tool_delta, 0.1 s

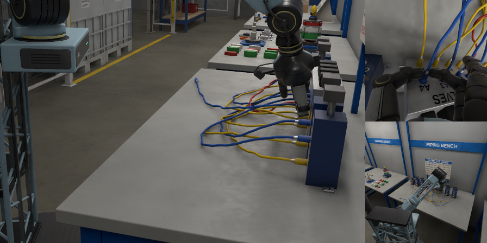R 333 366 1188, 30 92 25, 1 -27 96, 10, tips 0 -18 157, 30 95 176, 0 15 160, -30 95 176. Base. Camera 1293, 1 33 94, 100 -4 0

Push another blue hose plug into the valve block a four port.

R503503493500501500501t500499499m500499499r500500500
